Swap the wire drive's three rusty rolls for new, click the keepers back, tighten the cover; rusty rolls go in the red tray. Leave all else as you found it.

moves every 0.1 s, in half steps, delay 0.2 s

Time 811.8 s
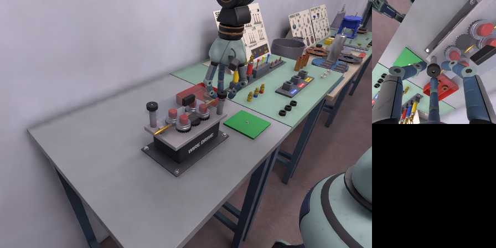C536 R528574394500600500408500539036t500474647i522513647m478513646e577457346

R500500500501382498500
R500500500501384498500
R500500500500382500500
R500500500500382500500
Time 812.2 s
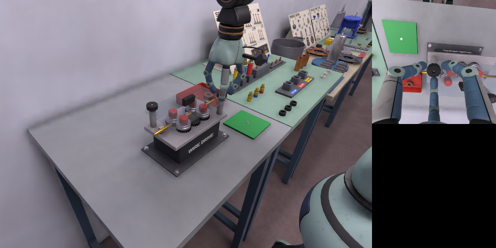C536 R528574393500600500412500452036t500474647i522513647m478513646e577457346

R500500500500382500500
R500500500500380500500
R500500500500382500500
R500500500502390501500
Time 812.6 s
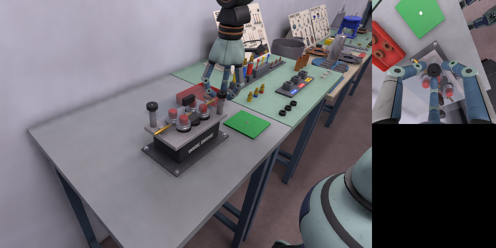C536 R528574393500600500482500402036t500474647i522513647m478513646e577457346

R500500500502430501500
hold
R500500500500496500500
hold
